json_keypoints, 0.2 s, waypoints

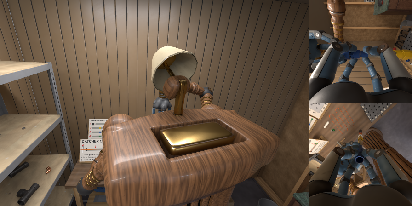R 410 -90 596, 0 0 -100, -99 16 0, 23, tips 0 -23 179, 19 0 179, 0 19 178, -23 0 179. L 413 -82 531, -27 -96 1, -69 19 -70, 33, tips 0 24 178, 29 1 178, -1 -29 178, -24 -2 178. Base. Camera -453 298 1127, 86 -33 -39, -33 -94 5
{"right": {"points": [409.1, -90.1, 715.7, 430.5, -93.6, 595.8, 388.5, -86.6, 595.6], "thumb": [0.0, -22.7, 178.7], "index": [19.2, -0.3, 179.2], "middle": [-0.2, 19.5, 178.4], "ring": [-22.7, 0.2, 178.7]}, "left": {"points": [445.5, 33.3, 530.5, 394.8, -77.2, 512.5, 431.4, -87.2, 549.9], "thumb": [0.0, 24.1, 178.2], "index": [29.4, 0.9, 177.7], "middle": [-0.9, -28.7, 177.7], "ring": [-23.6, -1.7, 177.6]}, "base": [0.0, 0.0, 0.000]}

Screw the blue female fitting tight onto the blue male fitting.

{"right": {"points": [409.1, -89.0, 715.1, 420.8, -97.2, 595.2, 398.1, -81.0, 595.1], "thumb": [0.0, -8.8, 171.7], "index": [-2.8, -0.3, 166.2], "middle": [-0.2, 0.4, 167.3], "ring": [-1.8, -0.9, 167.5]}, "left": {"points": [445.6, 32.9, 530.3, 400.1, -79.0, 517.2, 426.1, -86.2, 544.0], "thumb": [-2.0, 15.1, 173.3], "index": [20.2, -8.0, 173.0], "middle": [6.3, -14.8, 170.8], "ring": [-11.7, 8.2, 170.8]}, "base": [0.1, 0.1, 0.000]}
